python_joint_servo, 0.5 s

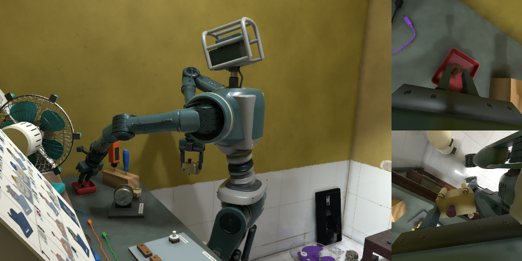R joints 115 7 -121 137 -92 53 28, 221 -37 991, 0 0 -100, -100 -9 0, 73. L joints 82 15 -119 51 -98 30 -143, 696 134 895, 56 -14 -82, -24 -97 0, 26. Torso joints 482. Base. Camera -389 1312 1440, 40 -90 -19, -91 -41 3
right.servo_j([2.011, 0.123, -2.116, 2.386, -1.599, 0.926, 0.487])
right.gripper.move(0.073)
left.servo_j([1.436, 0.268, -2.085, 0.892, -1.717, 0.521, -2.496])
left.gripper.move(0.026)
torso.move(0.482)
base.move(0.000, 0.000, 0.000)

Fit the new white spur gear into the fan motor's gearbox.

right.servo_j([2.014, 0.123, -2.114, 2.387, -1.596, 0.926, 0.486])
right.gripper.move(0.063)
left.servo_j([1.683, 0.539, -2.187, 1.457, -1.883, 0.661, -2.152])
